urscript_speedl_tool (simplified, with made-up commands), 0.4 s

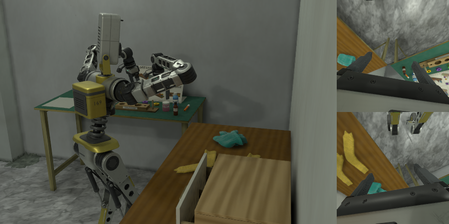R -62 575 2016, 2 100 2, -78 0 63, 110. L -212 574 2269, 23 97 11, -45 0 89, 110. Base. Camera 1679, -1 32 95, 100 2 0

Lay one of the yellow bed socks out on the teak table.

right: speedl(in_tool([0.000, 0.000, 0.000, 0.00, 0.00, 0.00]), a=5)
right: rq_move(0)
left: speedl(in_tool([0.000, -0.002, -0.001, 0.01, 0.00, 0.02]), a=5)
left: rq_move(0)
set_base([0.025, 0.000, -0.204])
